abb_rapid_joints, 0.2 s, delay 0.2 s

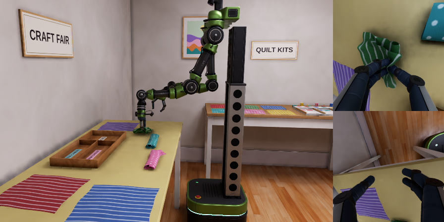R joints -7 -11 106 -20 -43 -152, 511 -195 907, 26 0 -97, -95 20 -26, 60, tips 0 -39 145, 12 37 146, -12 38 147. L joints 9 18 68 -17 -84 -97, 566 280 852, 0 -38 -92, -1 92 -38, 0, tips 0 6 146, 12 -6 147, -12 -6 147. Torso joints 749. Base. Camera 250 2167 1326, 8 -98 -18, -100 -8 1
T_ROB_R: MoveAbsJ [-7.5,-11.5,106.1,-20.1,-42.5,-151.8], vmax, fine, tool0;
T_ROB_R: g_MoveTo 59.9;
T_ROB_R: Set_thumb [0.0,-39.3,145.5];
T_ROB_R: Set_index [11.5,37.5,146.4];
T_ROB_R: Set_middle [-11.5,37.9,146.9];
T_ROB_L: MoveAbsJ [9.3,18.1,68.2,-17.4,-84.0,-97.2], vmax, fine, tool0;
T_ROB_L: g_MoveTo 0.0;
T_ROB_L: Set_thumb [0.0,6.5,145.6];
T_ROB_L: Set_index [11.5,-5.7,146.7];
T_ROB_L: Set_middle [-11.5,-6.1,147.2];
Set_torso [749.0];
Set_base [0.0,0.0,0.0];

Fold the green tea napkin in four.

T_ROB_R: g_MoveTo 60.4;
T_ROB_R: Set_thumb [0.0,-39.7,145.4];
T_ROB_R: Set_index [11.5,37.8,146.4];
T_ROB_R: Set_middle [-11.5,38.8,146.6];
T_ROB_L: MoveAbsJ [16.9,21.3,59.9,-11.1,-78.1,-104.1], vmax, fine, tool0;
T_ROB_L: Set_thumb [0.0,-11.0,136.6];
T_ROB_L: Set_index [11.5,7.4,140.6];
T_ROB_L: Set_middle [-11.5,8.8,140.8];
Set_base [0.0,-0.1,0.0];
